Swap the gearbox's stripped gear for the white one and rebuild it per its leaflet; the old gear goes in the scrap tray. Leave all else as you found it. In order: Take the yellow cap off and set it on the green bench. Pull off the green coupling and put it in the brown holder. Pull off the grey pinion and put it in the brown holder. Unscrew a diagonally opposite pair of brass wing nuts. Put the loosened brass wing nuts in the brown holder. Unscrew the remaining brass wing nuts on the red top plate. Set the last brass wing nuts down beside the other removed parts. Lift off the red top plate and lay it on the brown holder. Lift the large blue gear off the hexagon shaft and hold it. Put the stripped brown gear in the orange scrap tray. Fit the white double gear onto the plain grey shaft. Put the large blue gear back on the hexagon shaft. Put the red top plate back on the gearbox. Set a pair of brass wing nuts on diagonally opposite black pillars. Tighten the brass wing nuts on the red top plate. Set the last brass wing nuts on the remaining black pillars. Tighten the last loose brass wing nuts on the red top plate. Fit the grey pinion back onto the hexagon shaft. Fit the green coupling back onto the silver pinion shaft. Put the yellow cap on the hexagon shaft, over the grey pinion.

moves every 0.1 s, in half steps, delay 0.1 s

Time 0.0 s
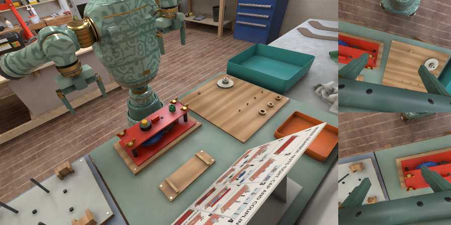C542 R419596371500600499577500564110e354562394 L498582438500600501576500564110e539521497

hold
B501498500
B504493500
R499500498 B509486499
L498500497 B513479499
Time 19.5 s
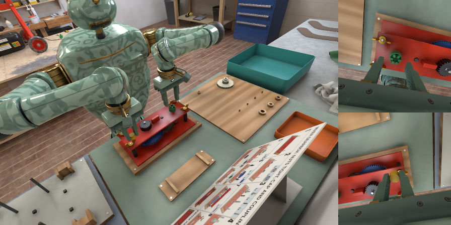C542 R456616343501600500422501437021e389565323 L491621392500600501422500437048e542572443

R470512398 L498536501
R472538407 L500532503
R478568425 L501522502
R485590449 L500510500
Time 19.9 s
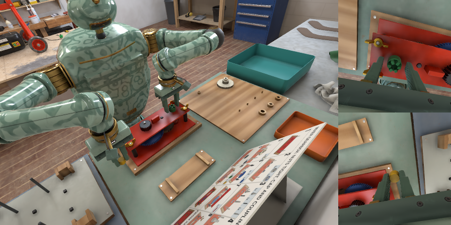C542 R450621322501600500422501437021e379567322 L490629392499600501422500437048e542577442

R490602470
R494606485
R498592494
R500572500
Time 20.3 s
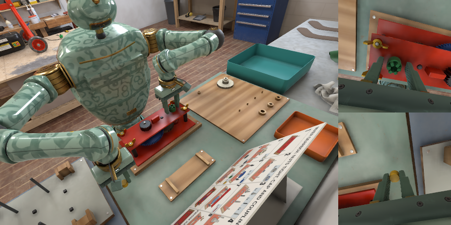C542 R448642316500600500422500437021e377578320 L490629392499600501422500437048e542578442

R500550503
R500534503
R500520500
hold
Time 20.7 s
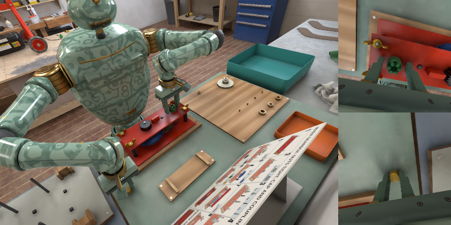C542 R448652316500600499422500437021e377584320 L490629392499600501422500437048e542578442

R498502501
hold
hold
R498502501500500500540 L498498501500500500472
R498502501500500500540
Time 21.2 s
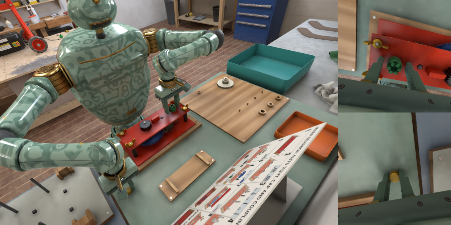C542 R448652316501600499422500437021e377585320 L490629392499600501422500437048e542578442

R498502501500500500540
R501498502500500500510
hold
hold
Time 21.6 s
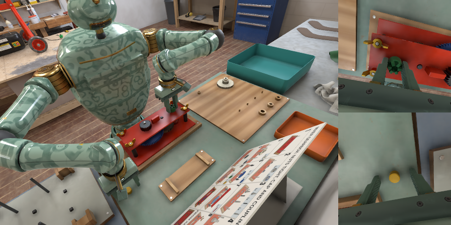C542 R448653316501600499422500437064e377585320 L490629392499600501422500437029e542578442

R498488501 L500496500
R500468500500502500500 L500488500
R500442500500508500500 L500480500
R499414506500516500500 L498470501
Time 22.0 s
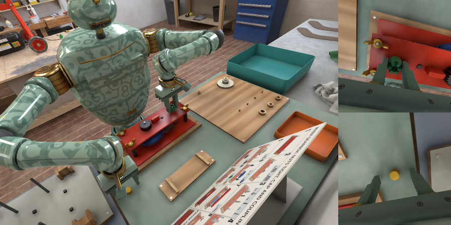C542 R449648316501600499421500438064e377583320 L490628392499600501422500437029e542578442

R502396513500526500500 L515464497
R506392523500532500500 L541466488
R513404538501536502500 L570476477
R517420557501538502500 L593486467
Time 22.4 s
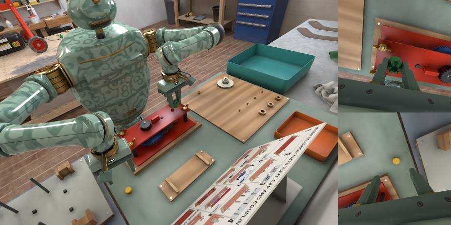C542 R449627319501600499411501454064e376574321 L496622390499600501422500437029e543574444

R521446574500538500500 L603502465
R523472587500538500500 L604516466
R526492594501538502500 L590544471
R529498598501538502500 L568574478
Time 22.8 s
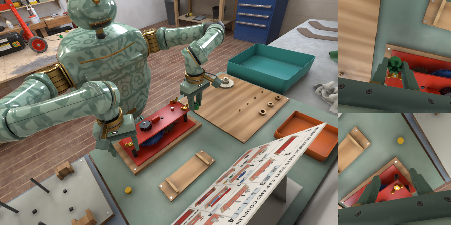C542 R454618335501600499402501481064e382569321 L517623383499600501422500437029e544572449

R530500602502536499500 L544596486
R529500605502536499500 L526604491
R528504603502532499500 L512594496
R527512599500526500500 L503574500
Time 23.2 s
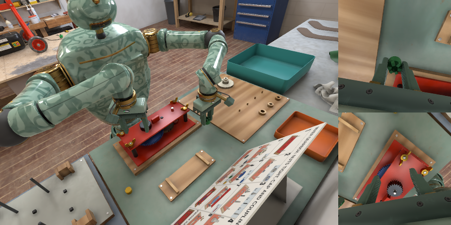C542 R461618357501600499400501508064e395571323 L526643380499600501422500437029e545581449

R521524574500518500500 L500552500
R509538540503510500500 L498536501
R501542512 L497522500
R498538501502500499500
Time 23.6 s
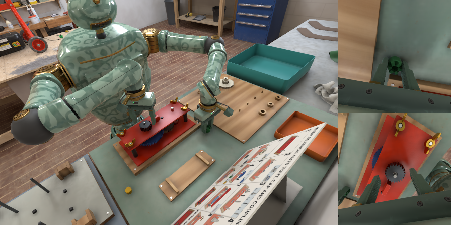C542 R464624369501600499402501519064e407576326 L526653380499600501422500437029e545588449

R500526500
R500512500
hold
hold
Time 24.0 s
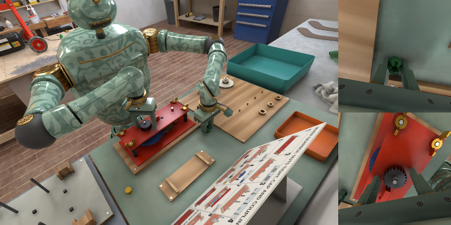C542 R464629369501600499402501519064e407579326 L526653380499600501422500437029e545588449

hold
R500500500500500500471 L498504501500500500521
hold
hold
hold
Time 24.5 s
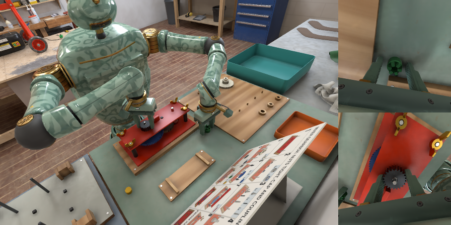C542 R464629369501600500402501519044e406580326 L526654380499600501422500437050e545589449

R498490501 L498488501
R500478500 L498470501
R500466500 L498444501
R498460501 L497418502
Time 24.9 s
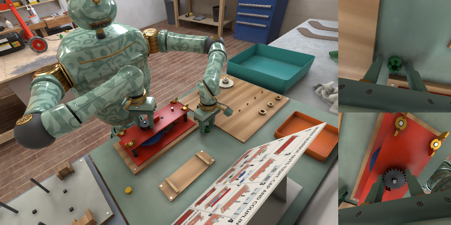C542 R464627369501600500402501519044e406578326 L526651380499600501422500437050e545587449

R504458495500498500500 L491402504
R514460485500492500500 L481396511
R529470469500484500500 L464408521
R545482450500474500500 L443428531
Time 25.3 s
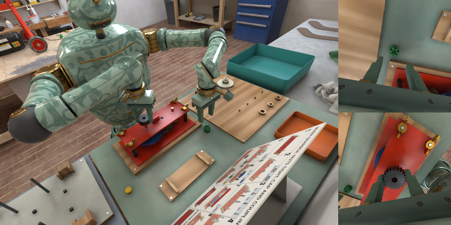C542 R466619368501600500401501517044e407573326 L524632381499600500422500437050e545577450

R554492438499466498500 L428456537
R553500440499464498500 L423482541
R546512447499464498500 L433502537
R540526453499462498500 L452510525
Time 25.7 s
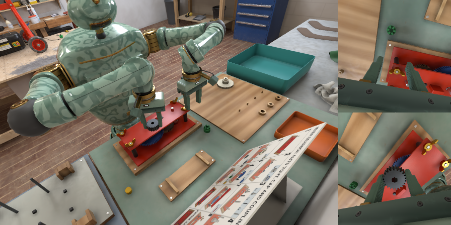C542 R476617356501600500400501495044e409569328 L511622388500600500422500437050e545572451

R533542464499462498500 L472510516
R524554472499464498500 L487506507
R518562480499464498500 L497502502500500500500
R512570486499462498500 L498500501
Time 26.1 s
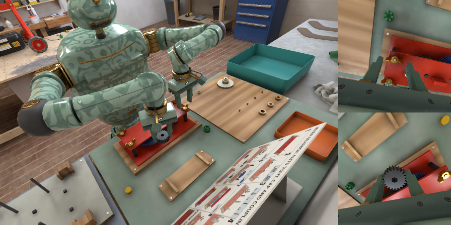C542 R483625348501600500405501468044e413572329 L504624392499600500422500437050e545573451

R509574491499464498500
R504578495499466498500
R502572499500472500500
R501558502500482500500
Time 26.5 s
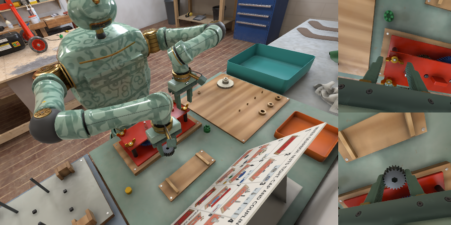C542 R485641345501600500417501445044e414580329 L504624392500600500422500437050e545573451

R501540502499490498500
R498528501
R498518501
hold
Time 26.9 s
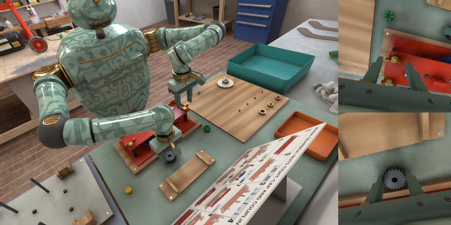C542 R485651345502600499422501437044e415586330 L504624392500600500422500437050e545573451

hold
R498500501500500500515
hold
hold
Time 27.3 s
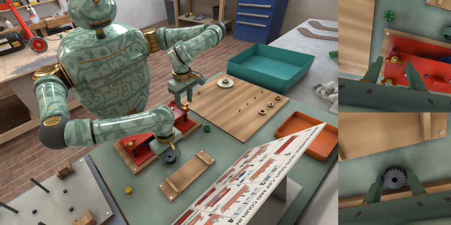C542 R485652345501600499422501437059e415586330 L504624392500600500422500437050e545573451

hold
R498496501
R498480501
R498460501
R497432502
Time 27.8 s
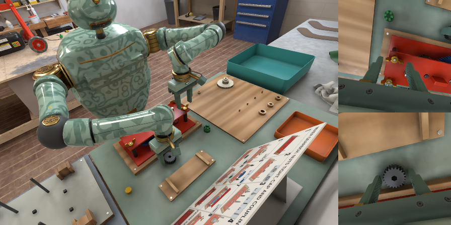C542 R485650345501600499422501437059e415585330 L504624392500600501422500437050e545573451

R494410502
R483400507
R469404512
R448420520501500502500
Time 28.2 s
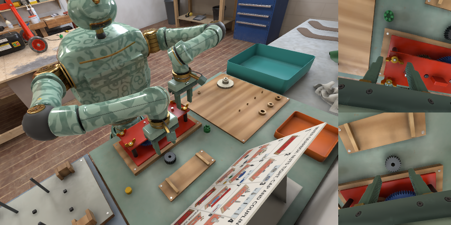C542 R483631346502600499422501437059e413575329 L504624392499600500422500437050e545573451

R428440527
R411466535
R403488536
R399498538
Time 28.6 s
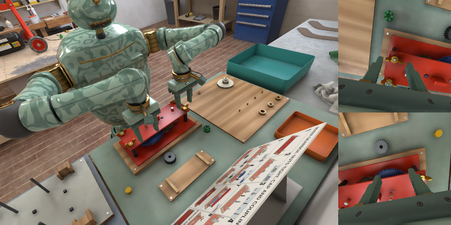C542 R467621352502600499422501437059e402568325 L504624392499600500422500437050e545573451

R401500537
R408502537
R419506531
R440510523
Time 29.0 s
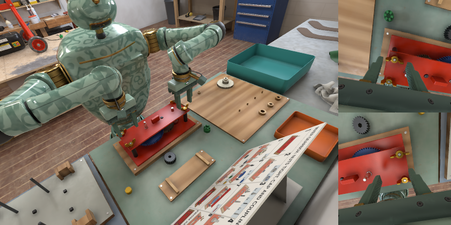C542 R448621359502600499422501437059e387568322 L504624392499600500422500437050e545573451

R462512515
R481510509
hold
hold
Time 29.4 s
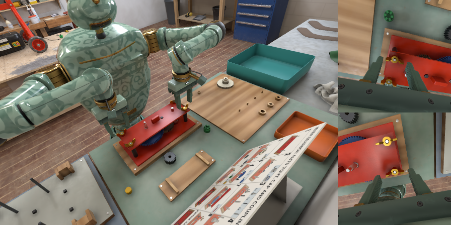C542 R441623362502600500422501437059e381570321 L504624392500600500422500437050e545573451

hold
R498500470498500501491 L500500534
R497502441 L500502562
R499512454500500500500 L501514549
R499524488 L499526513
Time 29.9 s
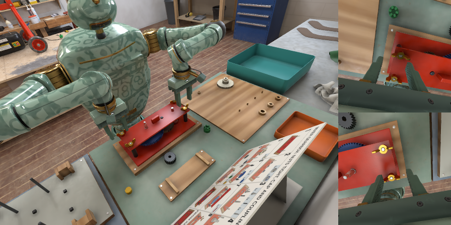C542 R441623356501600499422500437050e377570321 L504624398500600500422500437050e547574456

R496522522 L504522475
R488510545 L512508455
R471502548 L527500456
R455500537 L543500467
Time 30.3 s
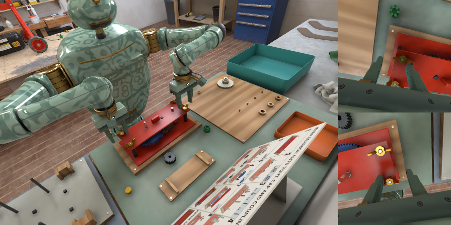C542 R440627358501600499422500437050e378572321 L505628395499600501422500437050e546576454

R451500511 L547498493
R458500486 L540498518
R476498463 L521498539
R501498450 L498498551
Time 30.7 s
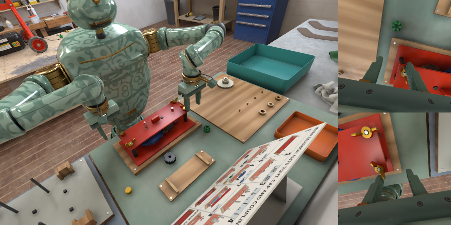C542 R431627361502600499422501437051e371573321 L514628393499600500422500437051e547575457

R528498453 L472498547
R545498467 L456500534
R549498492 L451500508
R538498519 L459498481
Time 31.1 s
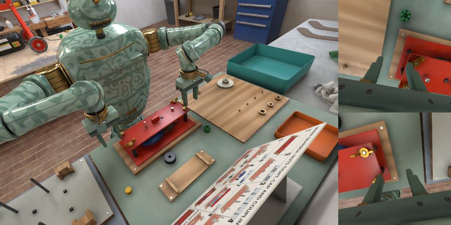C542 R435627352501600500422501437050e370573321 L510628401500600500422500437050e548576463

R519498540 L479498461
R496498552 L502498452
R470500547 L527500456
R453500534 L544500468
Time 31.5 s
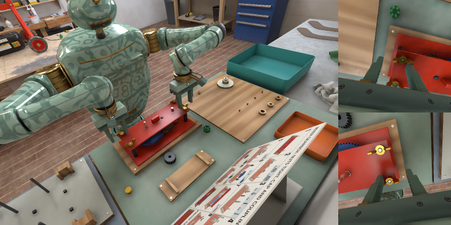C542 R440627359501600499422500437050e378573321 L505628395500600501422500437050e546576454

R450500506 L546498496
R462498481 L538498522
R483498460 L517498544
R506498451 L494498554
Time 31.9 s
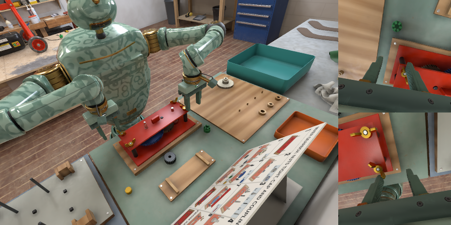C542 R431627361502600499422501437050e370574321 L514628393499600500422500437051e547575457

R530498456 L470498547
R545498470 L452500530
R548498498 L451500504
R536500523 L462498478
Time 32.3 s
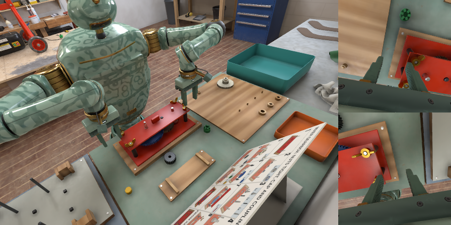C542 R436627352501600500422500437050e370573321 L509628401500600500422500437050e548576462

R515498541 L484498457
R490498551 L507498448
R466498545 L531498458
R452500530 L547498476
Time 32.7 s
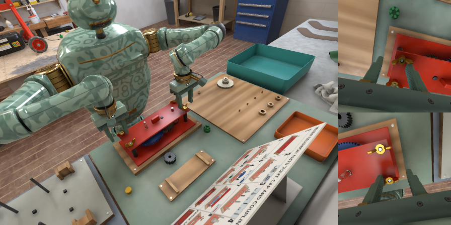C542 R439627359501600499422500437050e378573321 L505628394500600501422500437050e546576454

R454500501 L546498502
R464500477 L534498527
R487498458 L513498545
R511498450 L489500553
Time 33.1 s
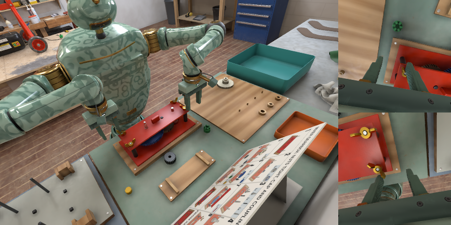C542 R431627360502600499422501437051e370574321 L514627393499600500422500437051e547575458

R534498458 L465500543
R547498473 L453500527
R546498502e550490498 L453498497
R536500529 L466498473
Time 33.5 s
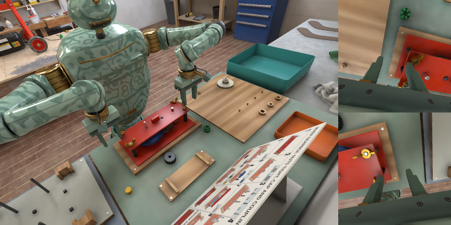C542 R436627352501600500422500437050e371574321 L508627401500600500422500437050e548576462

R508498546 L488500457
R483498552 L512500449
R463498541 L535498460
R452500525 L548498478
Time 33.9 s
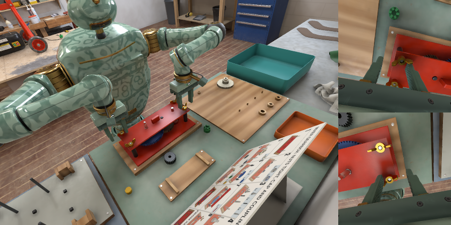C542 R439626360501600499422500437050e378573321 L506627394500600501422500437050e546575454

R455500496 L545498507
R467500472 L531498532
R490498455 L507498547
R515498449 L483498552
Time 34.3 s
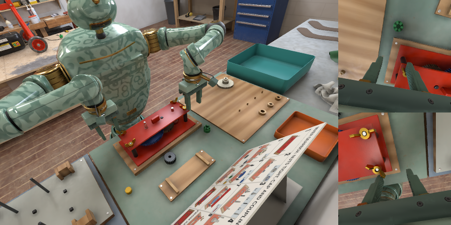C542 R431627360502600499422501437051e369574321 L514627394499600500422500437051e547575458

R538498460 L462500540
R549498479 L451500521
R545498507 L455500493
R529498533 L469498468
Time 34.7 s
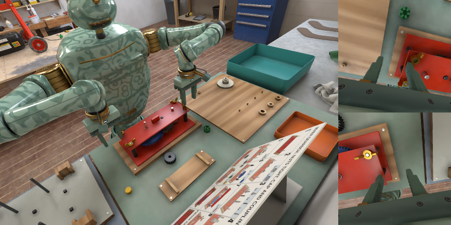C542 R437626352501600500422500437050e371573321 L508627401500600500422500437050e548576462

R505498548 L493498453
R480500551 L518498450
R459500539 L539498465
R458500521 L540500483
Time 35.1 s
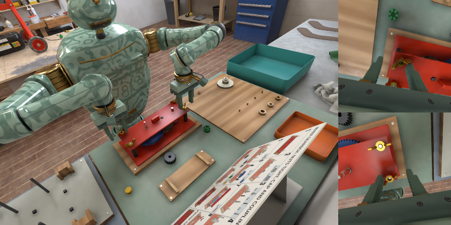C542 R439626360501600499422500437050e378573321 L506627393500600501422500437050e546575453

R496502505 L500502497
R540506498 L460506502
R545510497 L456510504
R525508497 L475508503
